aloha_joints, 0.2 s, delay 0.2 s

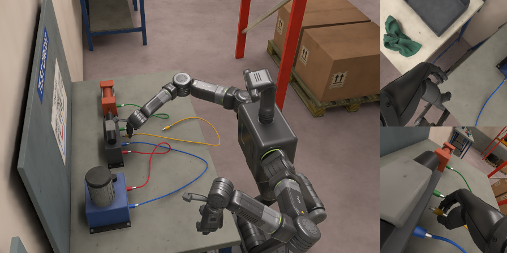R joints 97 40 -99 79 -120 101 -46, 590 -351 905, 18 -1 -98, -5 -100 0, 11, tips 16 32 124, 24 60 125, 6 57 125, -10 43 56, -22 42 51. L joints 140 77 -105 105 -70 105 -66, 387 357 1112, 4 -69 -73, -19 -72 67, 32, tips 15 -23 124, 24 -70 126, 6 -70 125, -10 -41 66, -21 -39 59. Torso joints 249. Base. Camera 607 1113 2264, -17 -72 -67, -98 21 1
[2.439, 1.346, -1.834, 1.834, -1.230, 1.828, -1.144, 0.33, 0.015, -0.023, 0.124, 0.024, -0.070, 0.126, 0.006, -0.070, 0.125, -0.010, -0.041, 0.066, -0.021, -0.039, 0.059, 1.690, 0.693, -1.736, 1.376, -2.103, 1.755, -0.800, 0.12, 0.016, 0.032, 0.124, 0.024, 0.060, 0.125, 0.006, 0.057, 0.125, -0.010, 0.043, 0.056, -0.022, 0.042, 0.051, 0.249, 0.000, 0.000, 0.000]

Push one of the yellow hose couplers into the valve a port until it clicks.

[2.439, 1.346, -1.834, 1.833, -1.230, 1.828, -1.145, 0.33, 0.015, -0.023, 0.124, 0.024, -0.070, 0.126, 0.007, -0.070, 0.125, -0.010, -0.041, 0.065, -0.021, -0.039, 0.060, 1.689, 0.692, -1.736, 1.375, -2.105, 1.753, -0.799, 0.00, 0.017, 0.047, 0.119, 0.023, 0.052, 0.123, 0.006, 0.048, 0.122, -0.010, 0.043, 0.056, -0.021, 0.041, 0.051, 0.249, 0.000, 0.000, 0.000]
